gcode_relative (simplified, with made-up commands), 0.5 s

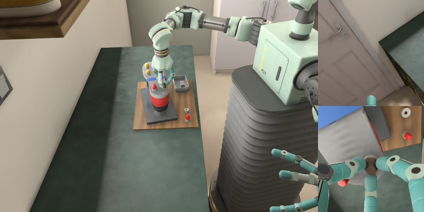R 507 -185 221, 0 1 -100, -57 82 0, 17, tips 0 -17 145, 15 8 146, -14 8 146. L 359 478 370, 89 -45 -7, -45 -89 -2, 142, tips 0 82 147, 71 -41 147, -71 -41 147. Base. Camera 679 778 927, -11 -75 -65, -98 20 -6

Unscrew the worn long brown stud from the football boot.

T1 G91 G1 X0.7 Y0.3 Z0.1 A-0.1 B0.1 C0.5 S9.6
T1 M100 (thumb) 0.0 3.6 1.1
T1 M100 (index) -2.6 -0.6 0.2
T1 M100 (middle) 2.8 -1.1 0.2
